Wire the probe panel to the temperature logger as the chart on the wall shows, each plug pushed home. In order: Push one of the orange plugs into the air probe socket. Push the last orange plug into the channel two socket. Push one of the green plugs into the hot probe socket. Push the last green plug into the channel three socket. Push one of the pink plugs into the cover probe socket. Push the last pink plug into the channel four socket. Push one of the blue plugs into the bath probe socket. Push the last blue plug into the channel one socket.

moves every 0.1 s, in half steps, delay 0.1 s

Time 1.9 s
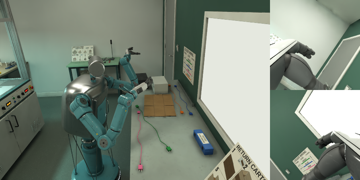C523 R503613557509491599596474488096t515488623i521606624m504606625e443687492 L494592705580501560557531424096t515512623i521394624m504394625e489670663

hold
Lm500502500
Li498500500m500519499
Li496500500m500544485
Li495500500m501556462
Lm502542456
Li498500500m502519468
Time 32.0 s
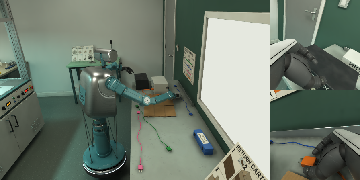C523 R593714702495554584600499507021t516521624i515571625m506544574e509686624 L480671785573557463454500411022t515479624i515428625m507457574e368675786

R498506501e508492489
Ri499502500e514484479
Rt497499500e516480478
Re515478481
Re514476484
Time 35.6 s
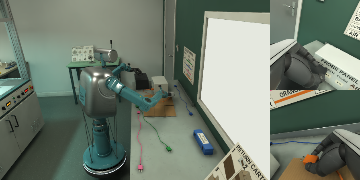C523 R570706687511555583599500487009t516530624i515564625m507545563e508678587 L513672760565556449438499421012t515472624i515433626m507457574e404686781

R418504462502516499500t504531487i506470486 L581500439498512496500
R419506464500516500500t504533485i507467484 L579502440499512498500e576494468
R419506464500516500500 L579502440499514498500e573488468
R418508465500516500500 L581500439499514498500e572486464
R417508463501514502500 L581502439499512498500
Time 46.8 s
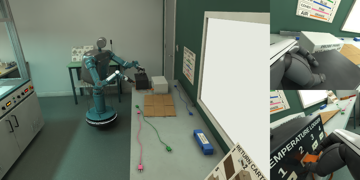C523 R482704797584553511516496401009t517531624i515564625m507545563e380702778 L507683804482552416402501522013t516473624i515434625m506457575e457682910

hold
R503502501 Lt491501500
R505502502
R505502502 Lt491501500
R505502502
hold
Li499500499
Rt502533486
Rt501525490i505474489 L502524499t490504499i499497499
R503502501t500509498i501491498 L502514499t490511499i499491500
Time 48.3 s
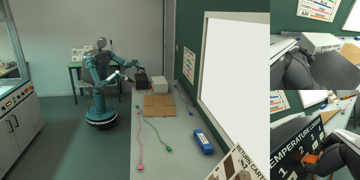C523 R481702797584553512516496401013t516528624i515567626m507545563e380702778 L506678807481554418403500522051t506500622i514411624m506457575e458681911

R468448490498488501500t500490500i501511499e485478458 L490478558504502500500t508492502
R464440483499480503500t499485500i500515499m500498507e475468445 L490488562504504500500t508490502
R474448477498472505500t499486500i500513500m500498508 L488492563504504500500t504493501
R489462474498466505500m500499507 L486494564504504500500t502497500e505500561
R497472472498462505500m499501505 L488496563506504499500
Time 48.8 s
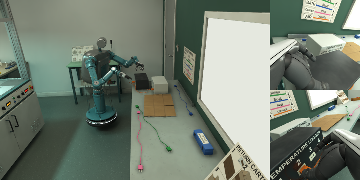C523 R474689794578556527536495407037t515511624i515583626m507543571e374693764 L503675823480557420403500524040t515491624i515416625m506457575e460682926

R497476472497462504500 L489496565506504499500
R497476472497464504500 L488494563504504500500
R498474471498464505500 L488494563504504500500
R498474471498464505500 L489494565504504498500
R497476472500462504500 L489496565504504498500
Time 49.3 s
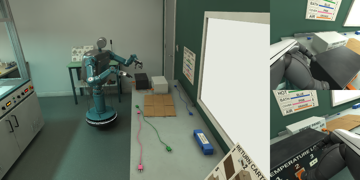C523 R472682787560560553568496427039t515509624i515584626m506544574e364678750 L500673842479561424404501528040t515491624i515416625m506457575e459682941

R497476472500462504500 L489496560504504500500
R498476471498464505500 L489494556504504500500
R499476473498464505500 L490496549504504500500
R499476473498464505500 L493498542
R500476475500466504500 L495498532503502501500
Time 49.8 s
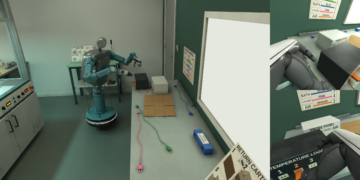C523 R471676780539563567587498451039t515509624i515584626m506544574e362665744 L497672855477563426405500530040t515491624i515416625m506457575e456680954

R500480479500468504500 L496498522
R499484485499474503500e521490500 L499498512
R499488489498482501500 L500500504
R499494494498490501500
hold
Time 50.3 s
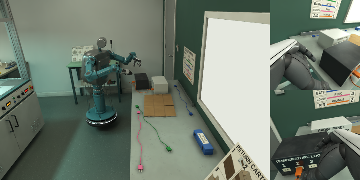C523 R471672776524564573595500469039t515509624i515584626m506544574e366663744 L497672858477564427405500530040t515491624i515416625m506457575e455679957

hold
hold
R500500500 B503496502
B507490505
R501502497 L501502497502500499500 B512484508
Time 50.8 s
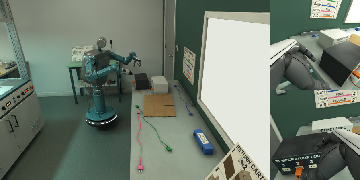C523 R472672775523565573595500470039t515509624i515584626m506544574e368663742 L497672857477564427405500530040t515491624i515416625m506457575e456679955

B517478511
L502500499 B522472514
B527466517
B531461520
B534458522
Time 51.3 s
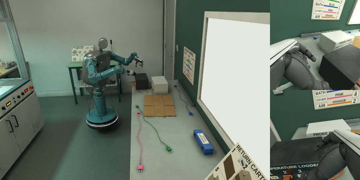C523 R485672763519565574597500476039t515509624i515584626m506544574e383663724 L506672846482565426403500524040t515491624i515416625m506457575e458679941

B537454523
B539451525
B541449527
B542447527
B543446527
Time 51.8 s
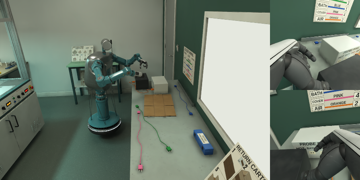C523 R508672743511565576599500485039t515509624i515584626m506544574e411663694 L521672828489564424401500514040t515491624i515416625m506457575e464679918

B543447528
B543448527
B541449526
B539452525
B536455524
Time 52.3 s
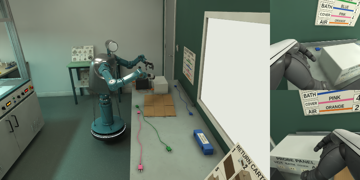C523 R537672724503564576600500497039t515509624i515584626m506544574e443663667 L540672809498565424400500503040t515491624i515416625m506457575e473679895

B533458521
B529462519
B526468517
B521474514
B516479510
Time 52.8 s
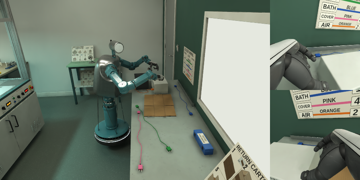C523 R554672715498564576600500503039t515509624i515584626m506544574e466663650 L551672801502565424400500497040t515491624i515416625m506457575e480679880

B511485507
B507491504
hold
hold
hold
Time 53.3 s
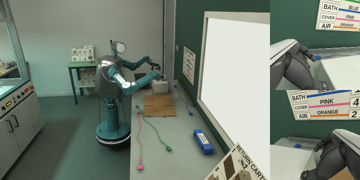C523 R558672713497564576600500504039t515509624i515584626m506544574e471663647 L554672798503565424400500496040t515491624i515416625m506457575e481679877

hold
hold
R501518502 L501518497
R499536503 L499538494
R499556503 L502556490
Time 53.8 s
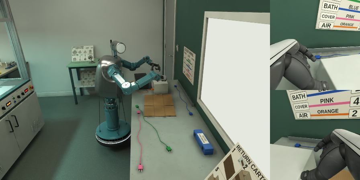C523 R558676713497564576600500504039t515509624i515584626m506544574e470664647 L554676798503565424400500496040t515491624i515416625m506457575e480681876

R498566505 L501566488
R498570505 L501572488
R499570507 L501570486
R499568512500502500500 L500568479
R499562519 L502562474500502500500
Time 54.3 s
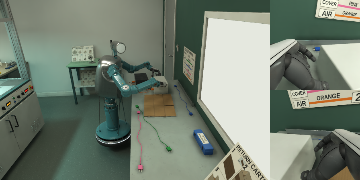C523 R558694715497564577600500504039t515509624i515584626m506544574e468671648 L555694794503565424400500496040t515491624i515416625m506457575e475689873

R498540526 L502540470
R498520530 L502518470
R499506528 L499506473
R501500522 L499502478
R499500528 L498500476
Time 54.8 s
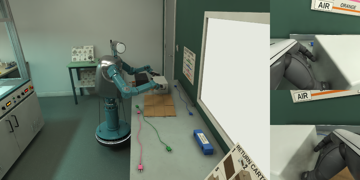C523 R557699720498565576600500503040t512509624i513583625m506544574e469674650 L555699788503565424400500496040t512492624i514416625m506457575e476692869

R499502532i502501500 L500502470t503499501
R505504531t505501501i503502500 L506504469t505498501i503499501
R513504529t507502501i504502501 L513504468t507497501
R524504528t508503501 L523504467496504500500t508495501i504496502
R534502525t509506501i504506501 L533502464t509494501i504492502
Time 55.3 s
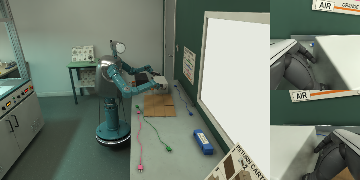C523 R560699720499566575600500501040t510505624i513578625m506544574e471675652 L558699788505566425400500494040t510495624i514423625m506457575e478692866

R542502523t510506501i505509501 L541502462t510493501i504489502
R548500522t510507500i505510501 L545500460t511492500i505487501
R550500521504494500500t511507500i506510501e542504536 L545500458t513491500i506487500
R550500521t510508500i506510501e545500537 L545498458495504498500t514490500i506488500
R549500519i506510501 L545498458t516488500i507490500
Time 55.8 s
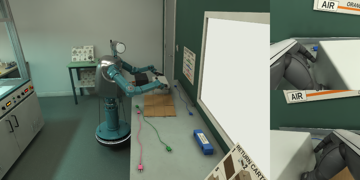C523 R572699720497565576600500504046t510505624i518588626m506544574e481675659 L569699786503566425400500496049t504498623i516411625m506457575e486689860

R550504509t513510501i499500500 L547502466t514489502i500507501m500500499
R550502505t514512500i496495499 L548500467t515488502i498514500m500500498
R549500503t515513500 L549498469t515487502i497515499m500500497
R551500502t514513500 L550500471t517484503i499510499m500500497
R551500502t513513500 L548500472t519482503i499506499m500500497
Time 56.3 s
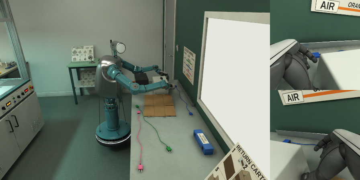C523 R584700720496565576600500506042t515508624i515585625m506544574e491674669 L581700783500566425400499499044t494499621i516424625m506457572e494684852

R548498501 L547498473495492498500t522491503i499492500m500500503
R544500502 L542498473t527489504
R536500504 L535498472t532488504
R525500496t495496500 L526498477t532488503
R513498495t491492500 L514494479t531487502
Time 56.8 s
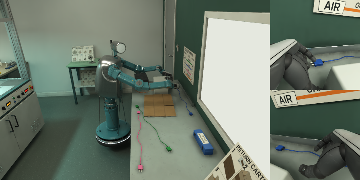C523 R594699720496564576600500505031t525518624i515585625m506544574e500669680 L591700782502566425400500498040t503492623i515416625m506457575e499679845

R504500495t491492500 Lt528490500
R497500490t495495500 L495496491
R494500480 L491496500t520499499
R492500472 L489496513t515503500
R492500468 L489494522t511507501
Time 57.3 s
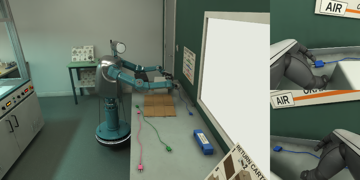C523 R593699716497564576600500504040t516510624i515585625m506544574e499669679 L590700783503565424400500496029t526480623i515416625m506457575e498680846

R494500460 L492496536t507509501e490502532
R499502455 L497500545t495508501e490498532
R503500471 L499500532t488505500
Lt486503500
R499500498 L500500500t489501500
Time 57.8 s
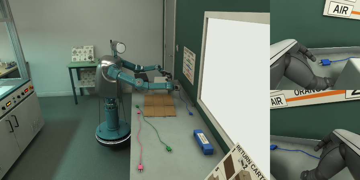C523 R593699708497564577600500504040t516510624i515585625m506544574e499667678 L589699790503564423400500496039t521490624i515416625m506457575e496681852

hold
R500500500
R501498502t499503500i500496500 L500496500
R500490500t499509500i500491500 L499478503500496500500
R500480500t500502500i500498500 L493458508500490500500
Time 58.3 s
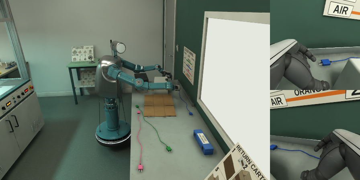C523 R593699708497564576600500504035t515512624i515581625m506544574e499667677 L589698791504564423400500494039t515491624i515416625m506457575e496680853

R497470499500502500500t501510500i501491500m500500499 L478450532500480500500
R493464499502504499500t501500500i500498500m501500500 L463456558500472500500
R480460497502508499500t500503500i500495500 L451472578500468500500
R470458495502514499500t499503500i499497500m500500501 L444486586500468500500
R456466494503518501500e441508427 L441492593500468500500
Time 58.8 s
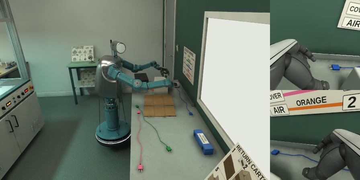C523 R590689708502564577600500498026t515518624i515574625m507544574e493668668 L580688806524564427405501470039t515491624i515416625m506457575e485684868

R447472494504518500500t500505500i500496500e433502425 L439494594500468500500
R441476495504520500500t501517497i502483497m500500497 L441496593498468501500
R441476495504520500500t501504500i501497500m500500499 L442496592499466503500
R441476495504520498500t500497500i500503500m500500501 L442494595501466502500
R441478495504520500500m500500502 L442494595501468502500e427482555
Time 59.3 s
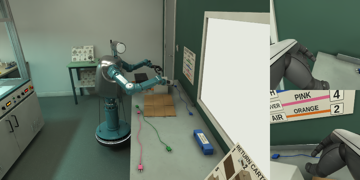C523 R575682706518562576598499478014t516527624i516567625m506544573e475666650 L565686832545564438419500442039t515491624i515416625m506457575e466686884

R439478496504520500500i499505501 L442496592501468502500e425476551
R441476495504520500500 L442496592500466500500e427472546
R441476495504520500500 L441496593500466500500
R444478496504520500500 L442498595501466502500
R445480495504520500500 L443496594501466502500
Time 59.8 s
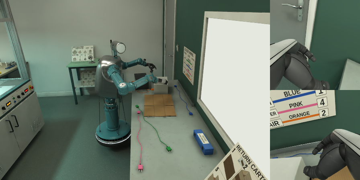C523 R560676704533559574592499460022t515521624i515573626m506544574e460660640 L549684857562564454440500420039t515491624i515416625m506457575e446678896

R450482495503518501500 L445494593501466502500
R458484498503514501500 L443496594499466503500
R465486498503512501500 L443496594499466503500
R471488497502510499500 L443496594501466502500
R480492497502508499500 L443496594501466502500
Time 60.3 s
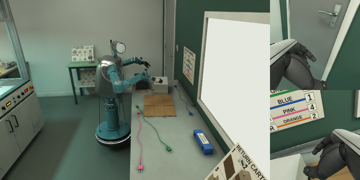C523 R548671703544557569585500447022t515521624i515573626m506544574e451653637 L533682885573564477470500405039t515491624i515416625m506457575e428678897

R490496498 L444498595501464502500e453524480
L444498595501464502500e458520481
R500500500 L442498595501464502500e463518481
L442496595500464500500e470516482
L443496594500466500500e475512484
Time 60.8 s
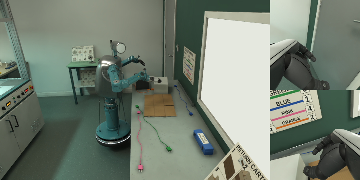C523 R548671703544557569584500446022t515521624i515573626m506544574e450652636 L520681908577564499498500400039t515491624i515416625m506457575e417683891

L445498593499466503500e483508489
L445494593501466502500e487504493
L445494593500464500500e491502496
L447494592500466500500e495500498
L446494590501466502500e498498501
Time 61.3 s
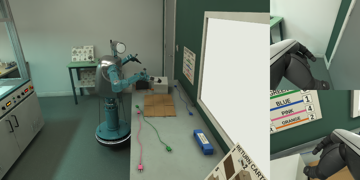C523 R548671703544557569584500446022t515521624i515573626m506544574e450652636 L505679934574564522529499404039t515491624i515416625m506457575e414685889

L449496586501468502500e502496504
L454494579500470500500e506494506
L463496563500476500500e506494506
L474496545502482499500e506494506
L487498523502490499500
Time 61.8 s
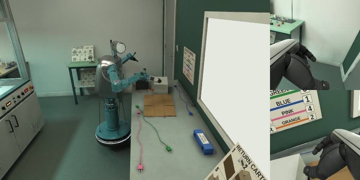C523 R548671703544557569584500446022t515521624i515573626m506544574e450652636 L493678953566564539551499414039t515491624i515416625m506457575e415683891

hold
L500500500
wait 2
L500500500 B500497498
B500491495
B499483492
